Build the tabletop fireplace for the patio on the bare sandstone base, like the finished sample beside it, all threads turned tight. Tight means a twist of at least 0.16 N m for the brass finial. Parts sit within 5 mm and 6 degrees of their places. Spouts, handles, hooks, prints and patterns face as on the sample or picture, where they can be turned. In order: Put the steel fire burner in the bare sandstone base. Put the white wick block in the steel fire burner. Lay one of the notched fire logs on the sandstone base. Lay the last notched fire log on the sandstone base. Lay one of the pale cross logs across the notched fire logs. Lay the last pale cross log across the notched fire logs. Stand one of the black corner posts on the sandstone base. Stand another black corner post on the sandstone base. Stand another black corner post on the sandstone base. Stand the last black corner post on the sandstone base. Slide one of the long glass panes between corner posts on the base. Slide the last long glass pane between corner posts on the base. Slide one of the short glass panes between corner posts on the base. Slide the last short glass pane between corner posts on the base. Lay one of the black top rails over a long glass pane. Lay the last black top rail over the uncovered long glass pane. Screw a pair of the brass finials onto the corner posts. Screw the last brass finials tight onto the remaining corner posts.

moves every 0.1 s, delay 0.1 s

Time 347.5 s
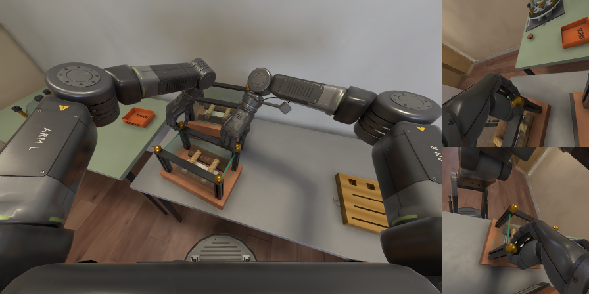C553 R517608337500600500427500432020t515527625i521565625m504560626r487557622l472559609e593554310 L461608367500600500596500530019t515470624i521436626m504437625r487442622l473440609e436543316 E500551

R500499499501531500500t501512497i499492498m500498499 L500498499501532500500t501487497i500507498
R500499499501545500500t502512497m500497499 L500498498501546500500e471482492
R501498498500549500500i499491497 L499498498500551500500m500505499
R500498498500547500500t504513497i499490497m500497499e525477483 L499499498500549500500t500487496i499508497m500506498
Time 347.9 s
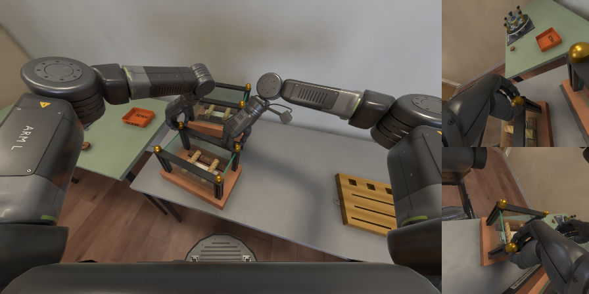C553 R517609337501600500406501466017t513530624i521565626m504559625r487557622l472559609e601553305 L461608367500600500599500489018t516469625i521436626m504436625r487442622l473441609e429539314 E500551

R499498499500543500500t504514496i499489497 L499499499500544499500t499485495i499509497
R499498499501538500500t504515496e509472491 L499498499500538499500t499483495i499510497
R500498498501534500500t504517495i500487496m500496498r500498500l500498500 L499498499500535500500e473494487
R500498498500533500500 L500498499500534500500m501506498
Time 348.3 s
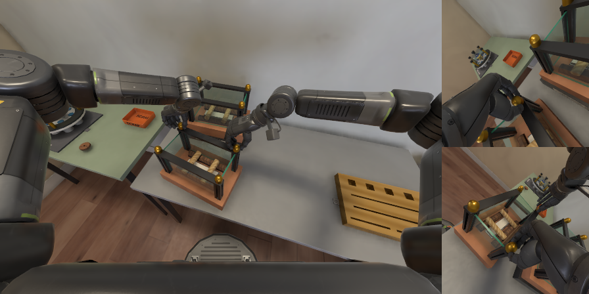C553 R517608338501600500405501532016t514531624i521565626m504559625r487557622l472559609e609540299 L461608367500600500568500427018t516469624i521436625m503437625r487442622l473441609e413535308 E500551

R500498498500534500500t504514496i500488497m500496499e495485501 L500498499500534500500
R499499499500534500500t504511497i499489497m500498499 L500499499500535499500
R499498499500536500500t504513497i498488497 L499498499500537499500t499486495i500509497
R499498499500543500500t504515496m501498499 L499499499500543499500t499484494i500510497e472501481
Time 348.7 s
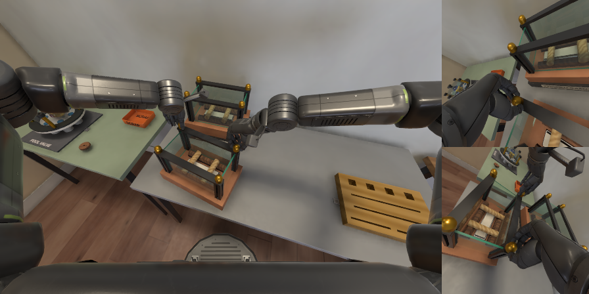C553 R518609337501600500426501567016t514531624i522564626m504558625r487555622l472557609e608537299 L462609367500600500531500405018t516469625i521436625m504436626r487442622l473441609e405535304 E500551

R500499499500548500500t504517495i499487496m501497499 L499499499500548500500e477496482
R500498499501544500500 L499498498500544500500
R500498499501537500500e471501517 L499498499500537499500t499484495i499509497e490499491
R500499499500532500500 L500498500500533499500
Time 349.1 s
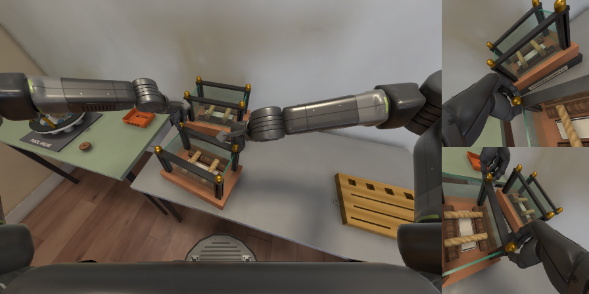C553 R518609337500600500478500598016t514531624i522564626m504558625r487555622l472557609e600540305 L461609367499600499469499405018t516469624i522437625m504436626r487442622l473441609e395534297 E500551

R501498499500531499500 L500498500500532500500
R500498499499532499500e470501513 L501498500500532500500e494526501
R500499499500532499500 L500498500500532500500e495537502
R500499499500533500500 L500498499500534499500t498489497i500506498m501505498e500541504
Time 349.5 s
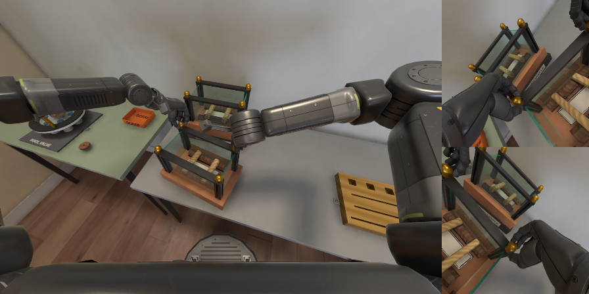C553 R518609337500600500528500596016t514531624i522564626m504558625r487555622l472557609e586540312 L462609367499600500426499433018t516469624i521437625m504437626r487442622l473441609e392543296 E500551

R500499498499538500500e468502510 L500498499500540500500t497489497e510543510
R500499498499544500500e461487508 L501498499500546500500
R500499499499548499500t506517495i498486496e460485506 L501499499500550500500t498487496i499507498
R500498499499552499500e463488504 L501498499501554500500t499485496m500506498
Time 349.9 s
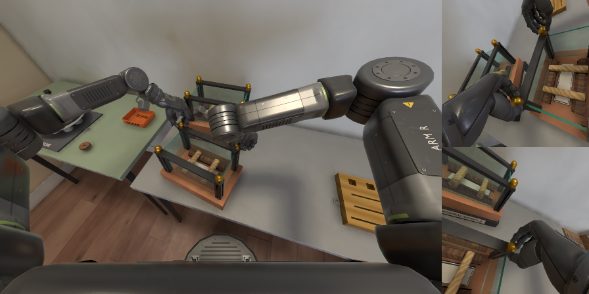C553 R518609337499600500569501572015t514531624i522564626m504558625r487555622l472557609e576539315 L461609367500600499403499477018t515470624i522437625m504436625r487442622l473441609e396555300 E500551

R500498498499540500500 L502498499501541500500t500483495i499508498m500507498e538507523
R501499499500519500500 L502498499500519500500
R501499498t503515495i500486495m500498499 L501498498500505501500i500509497m501507497
Lm501508497
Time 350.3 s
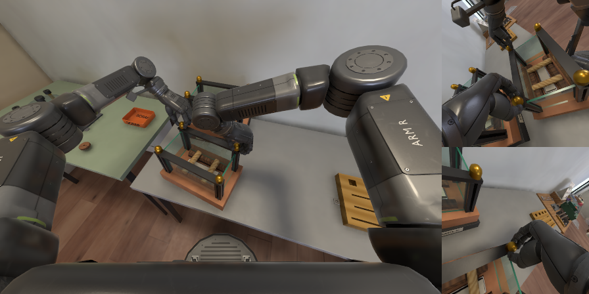C553 R517609337500600500596500528015t516531624i520565626m504558625r487555622l472557609e565537315 L462609366501600500405501530018t514469624i521436625m504436626r487442622l473441609e409558307 E500551

Rt503512496i500488496m500499500
Rt502512497i499489497m500500501
hold
R502498499t502512497 L502497500
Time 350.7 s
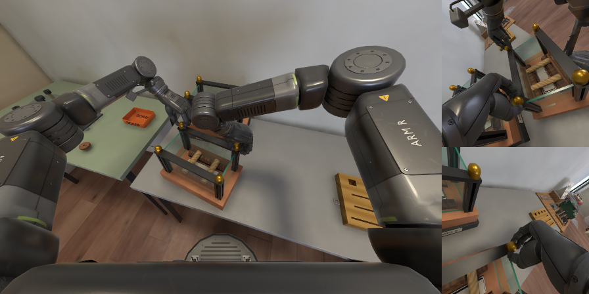C553 R517609337500600500596500527016t516530624i521565626m504558625r487555622l472557609e565537316 L461609366500600500405500531018t514469624i522437625m504436626r487442622l473441609e409558308 E500551

Rm500499499 L502497500
hold
hold
R501497499500498500500t501508498i500492498 L502497499500499500500t500490497i499506498m500505498
R501497499500495500500t500502499i500498499m500499500 L502496499500496500500t500498500i500501500m500501500
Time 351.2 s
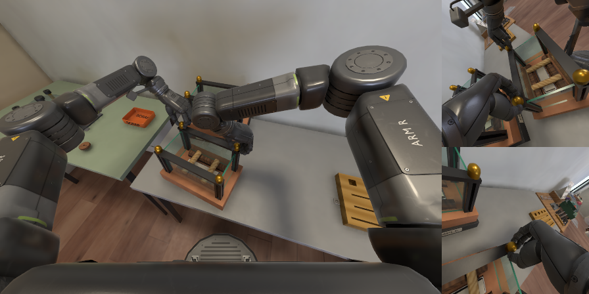C553 R518609337500600500596500528016t516530624i521565626m504558625r487555622l472557609e566537316 L462609367500600500405500531018t514469624i522437625m504436626r487442622l473441609e409558308 E500551

R502497499500487500500t500499500i500501500m500501500r500501500l500501500e505492498 L501496499500487500500t500501500i500499500m500499500r500499500l500499500
R502497499500476500500t500499500i500501500m500502500r500502500l500502500 L501496498500476500500t500501500i500498500m500498500r500498500l500498500
R501497499500462500500t500498500i500502500m500503500r500503500l500503500 L500497498500462501500t500501500i500498500m500498500r500497500l500497500
R501498499500452500500t500498500i500502500m500503500r500503500l500503500e529488493 L501498499500451501500t500501500i500498500m500497500r500497500l500497500e465488476
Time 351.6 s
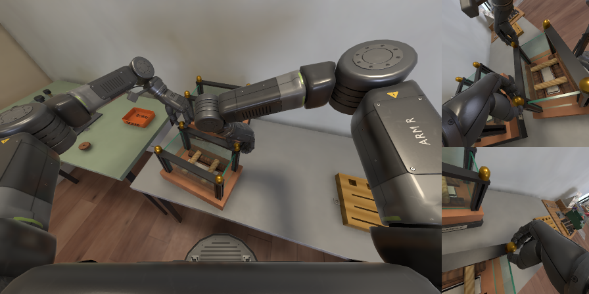C553 R518608337500600499586500551020t516528625i521567626m504560625r487556622l472558609e570533314 L462608367500600499400500506023t514472625i522434625m504434626r487441622l473439609e401558303 E500551

R502499499500452501500t500494499i500506499m500509500r500509500l500508500 L501499499501451500500t501505500i500495500m500496500r500492500l500492500
R502499499500457501500t500494499i500503499m500509500r500509500l500512500e533491490 L502499499501457499500t501506499i499495499r500490500l500490500e479480485
R502500500500460500500t499497500r500510500 L502500499500460499500t501504500i499497500r500492500
R501499500500461500500t499500500i500499500r500507500 L501498499500462499500t500501499i499500500
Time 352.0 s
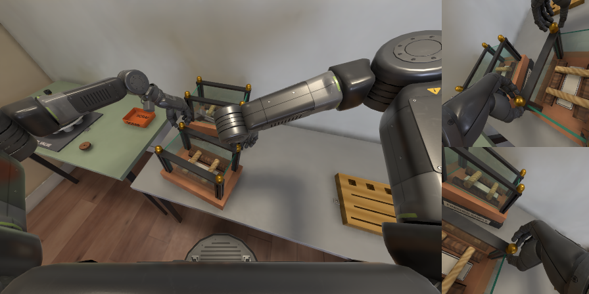C553 R518608337500600499543501590031t516523624i521571626m504567625r487564622l472566609e581530312 L462608367499600500413499450030t515475625i522430625m504431626r487433622l472432609e392552297 E500551

R501499499500461500500r500504500e535498486 L501499499500463500500t500499500m500500499e499482498
R501499499500461501500t500502500i500499500 L501499499499463500500
R501499499500458501500e534499482 L502499499500461500500
R501499499500455501500 L501499499500459500500
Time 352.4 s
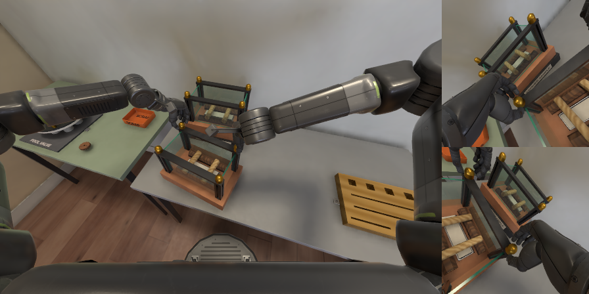C553 R518608337501600499488501599032t515523624i521570625m504570625r487570622l472572609e594529306 L462608367500600499451499413031t515476624i521430625m504430625r487429622l472428609e391545296 E500551

R501499500500457500500e523493484 L501498500501461500500
R501499500500465500500e510486489 L501498500501467500500
R500499500500472501500 L501498500500474500500
R499499499500475501500e497485496 L500499499500477500500e516497511
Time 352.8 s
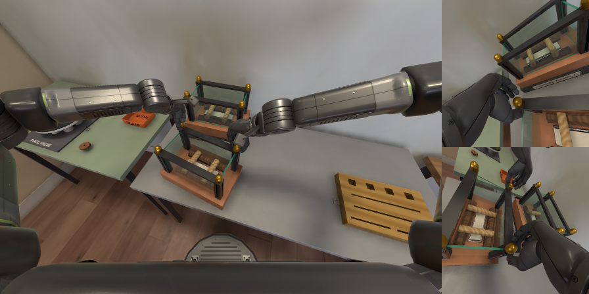C553 R518608338501600500435501576031t515524624i521570625m504570625r487570622l472572609e602526300 L462608367500600500502500400031t515476624i521430625m504430625r487429622l472428609e396545300 E500551

R500499500500475500500e498492498 L499499499500477500500
R500498500501475500500e506511500 L500499499500477500500
R500499500501475500500e515534502 L501499499500477500500
R500499499500473501500e516545503 L501499499500477500500
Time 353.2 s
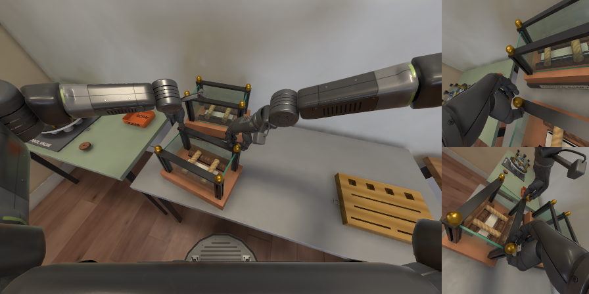C553 R518608338501600500413501548031t515524624i521570625m504570625r487570622l472572609e603524299 L462608367500600500535500406031t515476624i521430625m504430625r487429622l472428609e403544304 E500551

R501499499500473501500e510547504 L501499499499477500500
R500499499500470500500e503546506 L500499499499474500500
R499500498500461499500e491548511 L499499499500465500500
R499500498500451500500 L499499499500456500500
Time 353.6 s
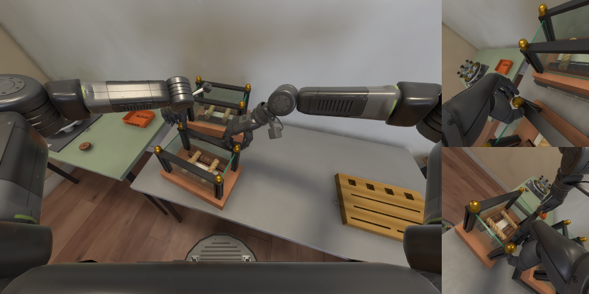C553 R517608338501600500400501505031t515524624i521570625m504570625r487570622l472572609e606548302 L462608367501600500569500428031t515476624i521430625m504430625r487429622l472428609e413545310 E500551

R499500499500444500500 L500500499499451501500
R499498499501444500500 L500500499499448501500
R498498498500461500500 L500500498500446500500e550474510
R499498498500483500500 L499499498501448500500e546471507
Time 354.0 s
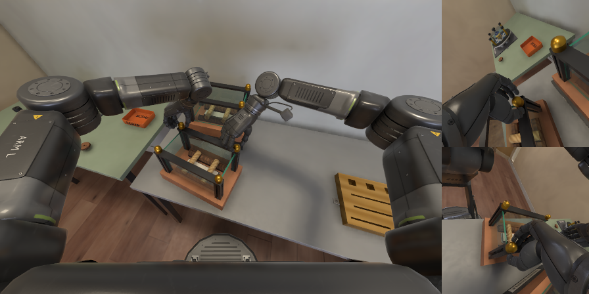C553 R517608338500600500419500442031t515524624i521570625m504570625r487570622l472572609e595555308 L462608367500600499598500481031t515476624i521430625m504430625r487429622l472428609e425549315 E500551

L498493500502464501500
L501498498500485500500
hold
L498499499500500500500
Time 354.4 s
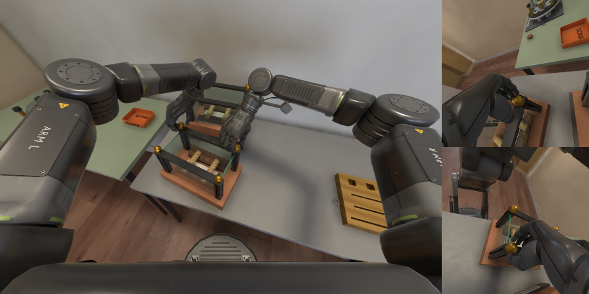C553 R517608337500600500428500430031t515524624i521570625m504570625r487570622l472572609e592555310 L462608367500600500595500531031t515476624i521430625m504430625r487429622l472428609e437542316 E500551

hold
L499499499
hold
R499499499 L499499499
L498500499
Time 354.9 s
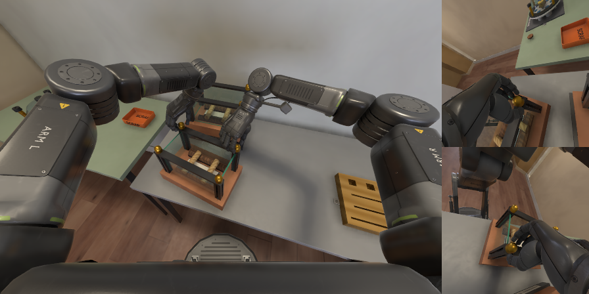C553 R517608337500600500428500431031t515524624i521570625m504570625r487570622l472572609e592555310 L462608367500600500595500531031t515476624i521430625m504430625r487429622l472428609e437542316 E500551

hold
hold
hold
R499501499t500502500i500498500m500498500r500497500l500497500 L500499498t500498500i500502500m500502500r500503500l500502500
Rt500504500i500495500m500495500r500495500l500494500 Lt500495500i500504500m500504500r500506500l500505500
